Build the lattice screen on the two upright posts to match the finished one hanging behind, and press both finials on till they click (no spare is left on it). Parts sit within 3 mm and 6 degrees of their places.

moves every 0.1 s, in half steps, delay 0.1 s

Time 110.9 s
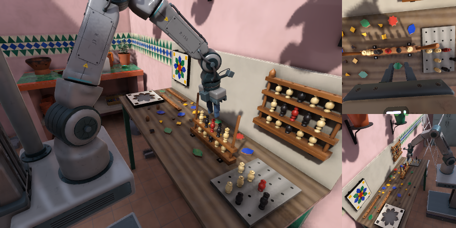C528 R545583412520597511547500412029e461479391

R475410487487500523500
R479424490490500519500
R485446492492500513500e494498501
R491466495495500508500
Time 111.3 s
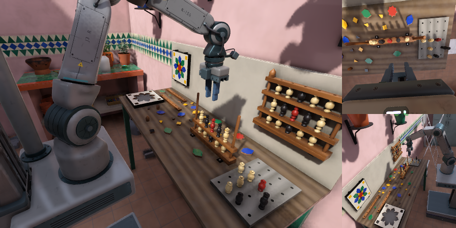C528 R540564409504600502547500412029e457476387

R496484500498500504500
hold
hold
hold
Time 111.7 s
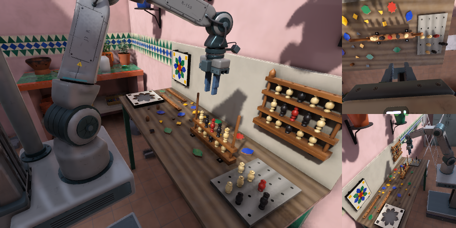C528 R538559408500600500547500412029e457476388

hold
B500500504
B500500510
B500500519
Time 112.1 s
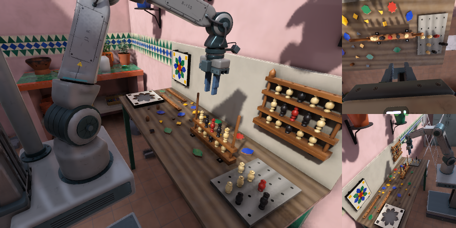C528 R538560409500600500548500412029e457476388

B500500527
B500500534
B500500540
B500500546
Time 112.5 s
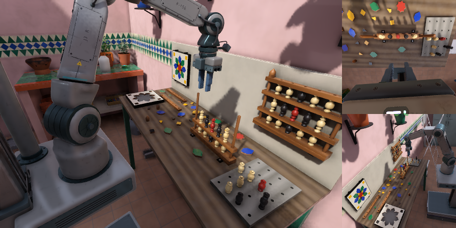C528 R533560419500600500555500416029e454476391

R498500502 B500500552
B500500558
B500500563
B500500568
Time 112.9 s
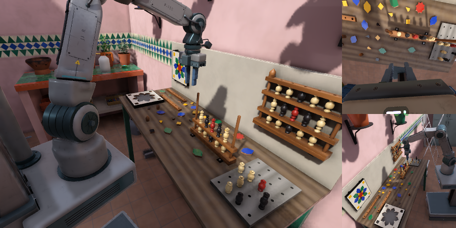C528 R519560436500600500568500426029e446476395

B500500572
B500500576
B500500580
B501500582
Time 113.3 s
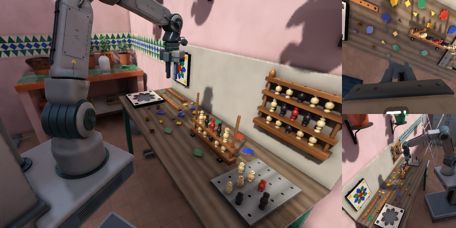C528 R498560456500600500582500443029e436476400

R499500502 B501500584
B500500585
B500500586
B500500586
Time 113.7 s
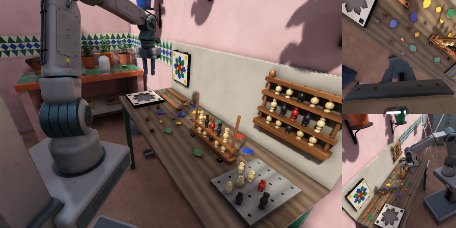C528 R468560472500600500594500465029e422476403

B500500585
B500500583
B500500581
B500500578
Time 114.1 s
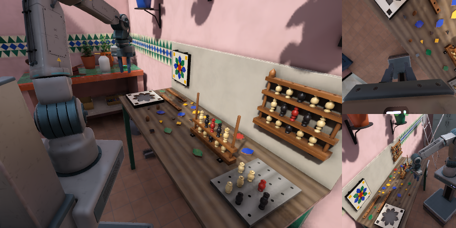C528 R431560481500600500600500492029e405476401

R502500499 B500500575
B500500570
B500500566
B501500560
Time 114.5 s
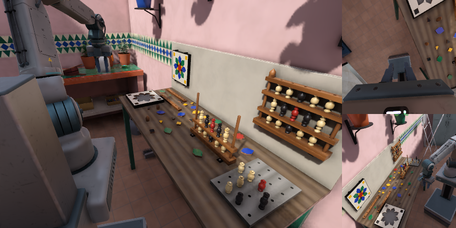C528 R406560481500600500599500511029e397476398

B501500555
B500500549
B500500542
R502498500 B500500535
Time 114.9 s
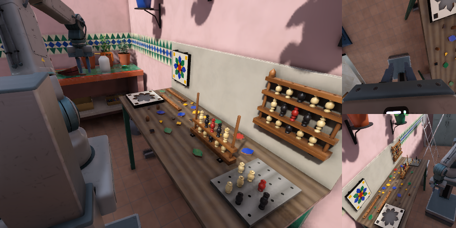C528 R385560477500600500596500527029e389476393

R502500502 B500500528
B500500522
B500500514
R502500502 B500500507
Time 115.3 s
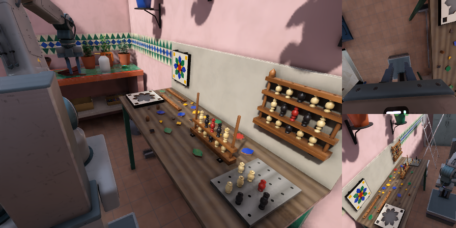C528 R375560474500600500594500535029e385476390

B504500501
B515500499
B528500499
B541500500
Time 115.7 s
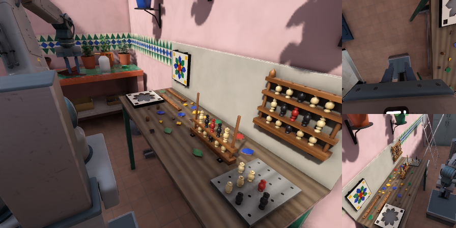C528 R373559477500600501594500535029e383476392

R498502502 B551500501
B558500501
B562500501
B563500500
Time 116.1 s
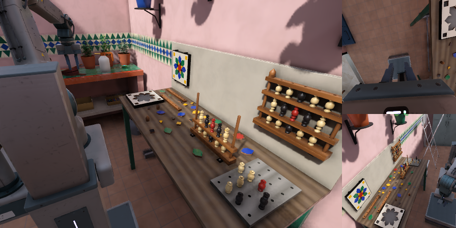C528 R363560497500600501594500535029e374476411

B560500500
B554500500
B546500500
B536500500
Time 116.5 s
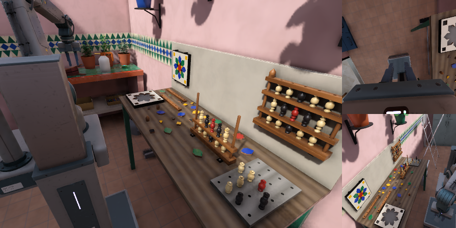C528 R351560520500600500594500535029e362476434

B524500500
B510500500
R502498496500500500500 B502500497
B500500490
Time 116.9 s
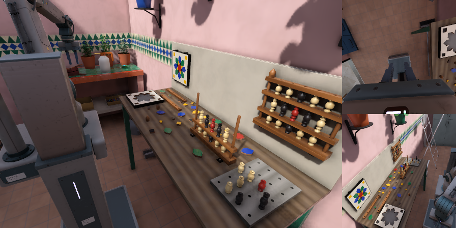C528 R347560528500600500594500535029e357476444

B502500480
B503500471
R502500502 B505500464
B506500459
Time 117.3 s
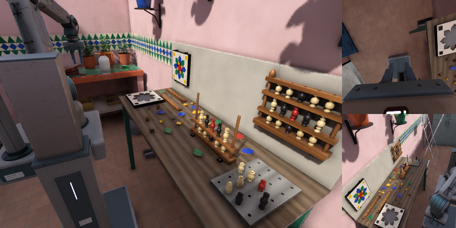C528 R355560531500600500596500529029e359476446

R502500502 B506500452
B507500446
B508499440
B509499435
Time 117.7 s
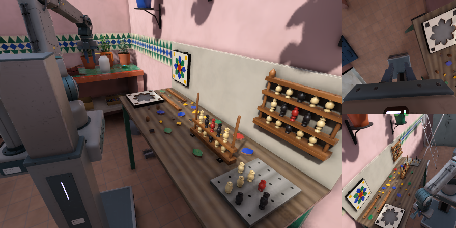C528 R373560537500600500599500515029e364476453

B509499430
R502500499 B510499426
R502500499500502500500 B510499422
B510499419
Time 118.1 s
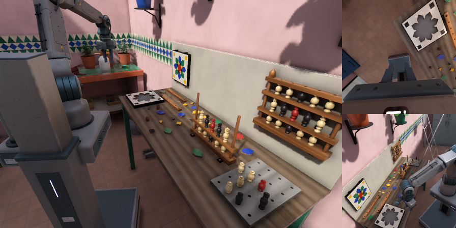C528 R402560542500600500600500493029e374476461

B510499417
B511499416
B511499416
B511499416
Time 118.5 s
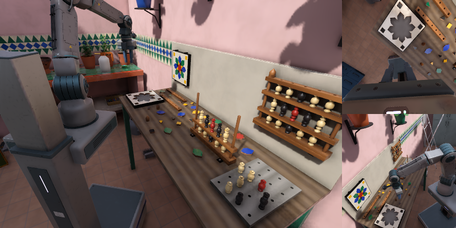C528 R435560540500600500595500468029e388476468

B511499417
B511499419
B510499421
B510499424
